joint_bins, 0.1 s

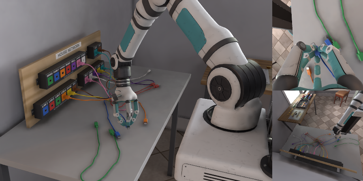R joints 35 48 97 7 54 12, 458 -251 58, -21 28 -94, 57 -75 -35, 18, tips 0 -19 144, 12 -4 146, 10 12 145, -10 12 144, -13 -5 146. Torso joints 731. Base. Camera 74 786 707, 29 -86 -41, -94 -33 3

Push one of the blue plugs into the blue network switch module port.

128 129 121 137 134 145 26 128 129 127 127 128 127 128 127 127 129 128 127 128 128 127 128 128 128 128
